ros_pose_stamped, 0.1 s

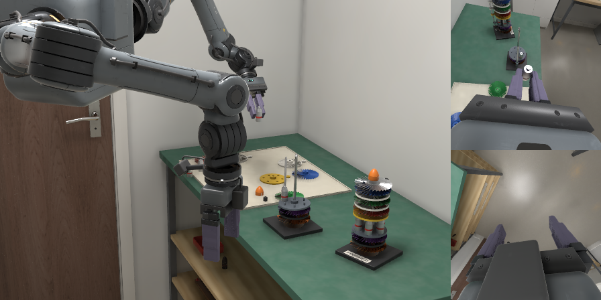R 464 -266 309, 0 0 -100, 0 -100 0, 94. L 251 601 303, 48 -60 -64, -78 -62 0, 18. Base. Camera 870 -1335 893, -33 88 -33, 94 35 0
right_pose: {position: {x: 0.4637, y: -0.2664, z: 0.3092}, orientation: {x: 1.000, y: 0.000, z: 0.000, w: 0.000}}
right_gripper: {position: 0.0940}
left_pose: {position: {x: 0.2513, y: 0.6009, z: 0.3031}, orientation: {x: 0.816, y: -0.393, z: 0.382, w: 0.185}}
left_gripper: {position: 0.0183}
base: {forward: 0.0000, left: 0.0000, turn_left: 0.000}

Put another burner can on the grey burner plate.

right_pose: {position: {x: 0.4636, y: -0.2661, z: 0.3090}, orientation: {x: 1.000, y: 0.000, z: 0.000, w: 0.000}}
left_pose: {position: {x: 0.2509, y: 0.6011, z: 0.3031}, orientation: {x: 0.816, y: -0.392, z: 0.382, w: 0.184}}
left_gripper: {position: 0.0000}
base: {forward: -0.0246, left: 0.0215, turn_left: -0.115}
